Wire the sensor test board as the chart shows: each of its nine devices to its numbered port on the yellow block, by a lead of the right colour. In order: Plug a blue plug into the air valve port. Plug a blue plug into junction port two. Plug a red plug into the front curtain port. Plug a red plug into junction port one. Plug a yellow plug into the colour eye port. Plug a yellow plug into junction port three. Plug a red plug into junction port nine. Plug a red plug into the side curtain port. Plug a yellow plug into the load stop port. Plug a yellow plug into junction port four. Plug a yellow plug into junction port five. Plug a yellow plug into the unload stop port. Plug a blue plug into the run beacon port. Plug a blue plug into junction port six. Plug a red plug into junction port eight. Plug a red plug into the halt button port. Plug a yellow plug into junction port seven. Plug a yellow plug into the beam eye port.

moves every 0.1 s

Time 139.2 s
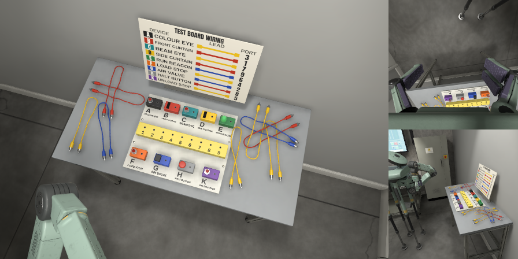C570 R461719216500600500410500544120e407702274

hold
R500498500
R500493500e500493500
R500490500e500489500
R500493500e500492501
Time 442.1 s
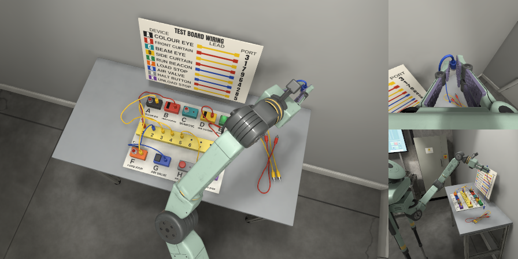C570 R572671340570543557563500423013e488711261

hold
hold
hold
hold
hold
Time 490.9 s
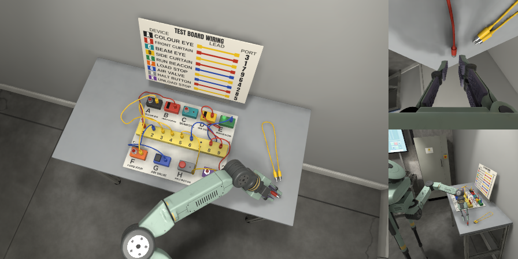C570 R573775287563576483558470576024e460722247

R502505502501500501500
R504511504502500502500
R505514504502499501500
R504514504502499501500
R502513503
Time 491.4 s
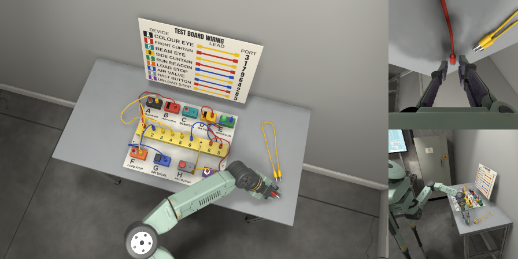C570 R575780288561578485558469575024e462722249

R501510503
R500506502
hold
hold
R500503501500500500496
hold
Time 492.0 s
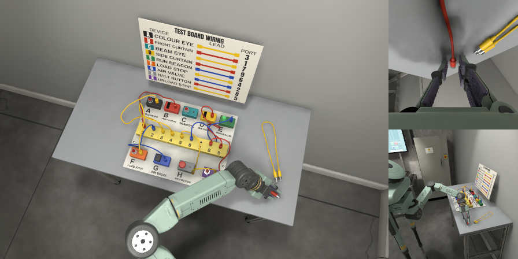C570 R575782289561578485558469576023e462723250

R501502501501500500485
R501502501
hold
R500501500500500500500
hold
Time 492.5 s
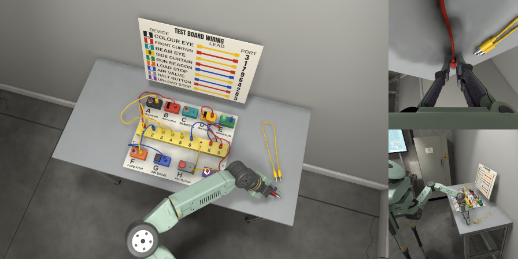C570 R575783289561578485558469575013e462723250

R500500500500500500495
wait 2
R498491498
R493481497
R484472499500501500500
R475467503500502500500
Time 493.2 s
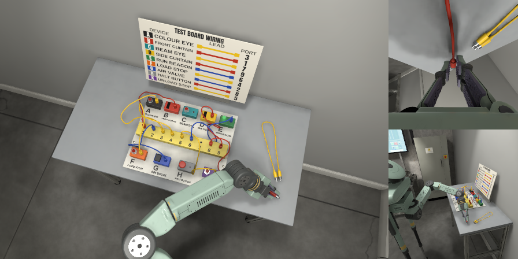C570 R572775288561578486558468575013e460720246

R467464507500504501500
R460461510500505502500
R457462511502506503500e492497489
R454465513505507506500e493502493
R449471515509507511500e494498492
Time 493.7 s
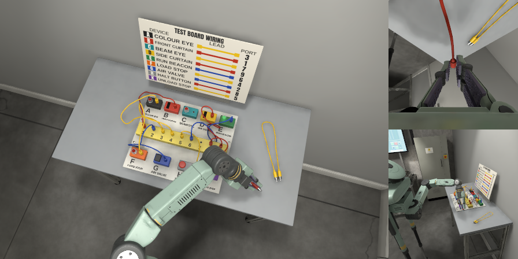C570 R550755294556582484566468568013e454718239

R446479516514506515500e494494489
R446489516520505520500e492496487
R446496517525505525500e490495482
R451499516528504527500e489496480
R456500515529503527500e487496476
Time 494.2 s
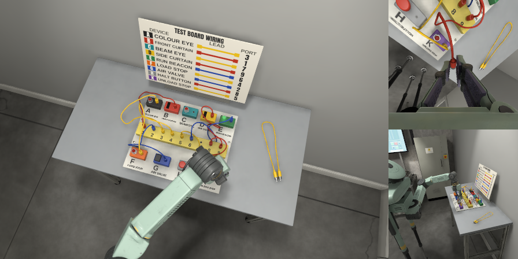C570 R521749303520597516583474549013e449716230

R459501514529502526500e485503477
R461503513530501526500e485503474
R464510513530501525500e487500471
R468517511529501525500e488500473
R478524507523501520500
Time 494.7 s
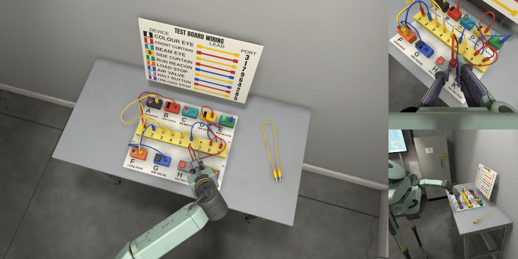C570 R500753310479572565592493538013e441716216

R489528504517501514500
R497526502509501507500
R500521500
R500512499
hold
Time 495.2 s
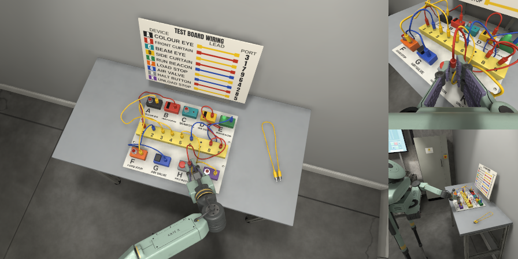C570 R498765311471558576593499536013e440720216

hold
hold
R500505499501500501500
R501510497
R501510498
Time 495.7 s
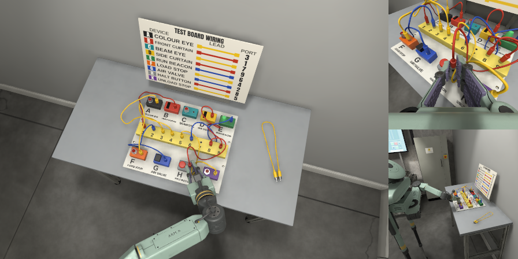C570 R498768310471557577593500536013e439722216

R500508499501500500500
R500507500
R500506500
R500505500
hold
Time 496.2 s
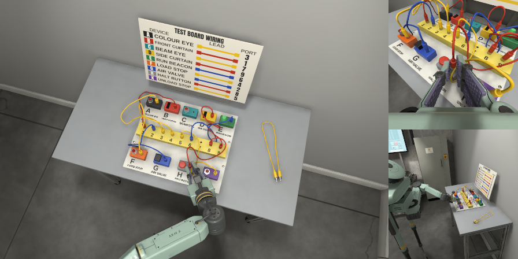C570 R498770310470556578593499536013e439723217

hold
R500507501500500501500
R500512501501500501500e502501504
R500514500e501503503
R500514499
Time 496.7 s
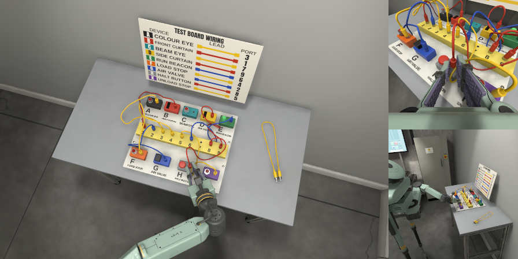C570 R498772310470553579593500536014e439724218

R500511500
hold
R500506500
R500503500497500500500
R500500500
R500499500
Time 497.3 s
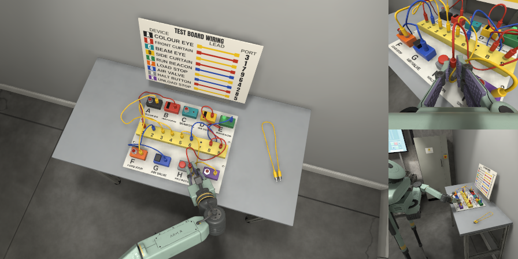C570 R498772310470554578593500536013e439724218

hold
hold
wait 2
R500500500500500500510
R500500500500500500505
hold
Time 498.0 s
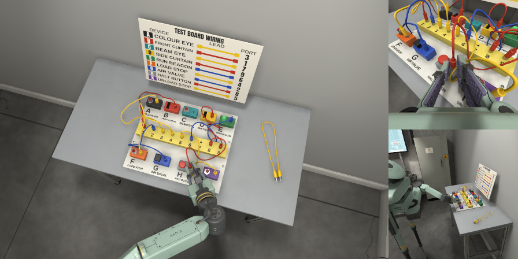C570 R498772310470555578593500536018e439724218

hold
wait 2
R499500501
R498499504
R497497506
hold
